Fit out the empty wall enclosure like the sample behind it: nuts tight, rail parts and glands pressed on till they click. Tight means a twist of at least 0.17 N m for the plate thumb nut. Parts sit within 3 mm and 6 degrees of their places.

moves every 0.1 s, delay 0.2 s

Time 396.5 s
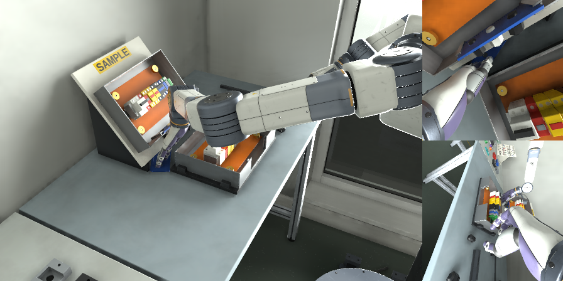C536 R582674546455585526430484431017t515524624i515569626m507543574r490541566l478539559e689607584 L483697500548586485582449473028t555396574i527360601m504347602r482355597l461377585e506613427

L501501504
L502500504
L502500504
L503500504
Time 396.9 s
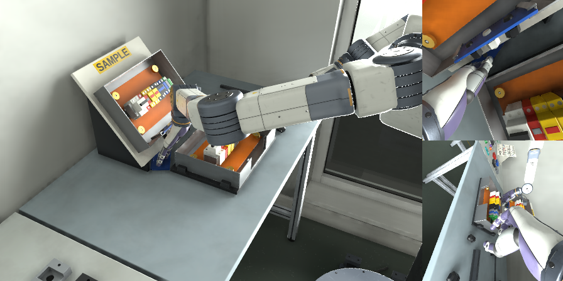C536 R582674546455585526430484431017t515524624i515569626m507543574r490541566l478539559e689607584 L484697503547587485583450473028t555396574i526360601m504346602r482355597l461377585e506614429

L503500505e499497506
hold
hold
hold
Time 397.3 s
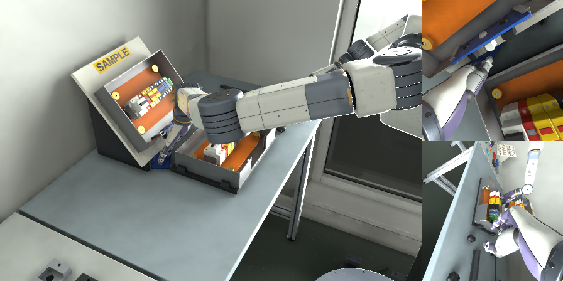C536 R582674546455585526430484431017t515524624i515569626m507543574r490541566l478539559e689607584 L485697504547587485583450473028t555396574i526360601m504346602r482355597l461377585e506613430

L501500499500500499500
L502499498
L502499498499500498500
L503499498
